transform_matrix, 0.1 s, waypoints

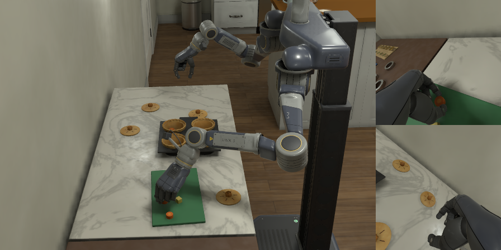R 464 -314 153, 0 -1 -100, 100 0 0, 21, tips 15 21 125, 16 72 125, 6 43 74, -10 40 66, -21 39 60. L 526 425 37, 18 -14 -97, -61 -80 0, 7, tips 15 -31 124, 16 -64 125, 6 -43 71, -10 -40 62, -21 -40 56. Base. Camera 408 1669 1021, 2 -87 -49, -100 -1 -3
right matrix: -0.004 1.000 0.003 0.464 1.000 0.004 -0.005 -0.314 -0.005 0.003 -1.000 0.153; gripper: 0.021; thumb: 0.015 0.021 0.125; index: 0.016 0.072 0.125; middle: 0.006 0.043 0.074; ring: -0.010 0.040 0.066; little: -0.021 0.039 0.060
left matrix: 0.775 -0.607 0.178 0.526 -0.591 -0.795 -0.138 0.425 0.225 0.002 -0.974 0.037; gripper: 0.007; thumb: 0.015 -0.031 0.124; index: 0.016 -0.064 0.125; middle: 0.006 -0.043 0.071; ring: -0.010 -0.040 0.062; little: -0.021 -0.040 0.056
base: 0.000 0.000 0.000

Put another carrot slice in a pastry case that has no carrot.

right matrix: -0.004 1.000 0.004 0.463 1.000 0.004 -0.006 -0.314 -0.006 0.004 -1.000 0.153; index: 0.015 0.072 0.125; middle: 0.007 0.044 0.074; little: -0.020 0.039 0.061
left matrix: 0.774 -0.608 0.177 0.514 -0.592 -0.794 -0.138 0.395 0.224 0.002 -0.975 0.055; gripper: 0.000; thumb: 0.016 -0.038 0.122; index: 0.016 -0.057 0.123; middle: 0.006 -0.043 0.068; ring: -0.010 -0.040 0.059; little: -0.021 -0.039 0.055
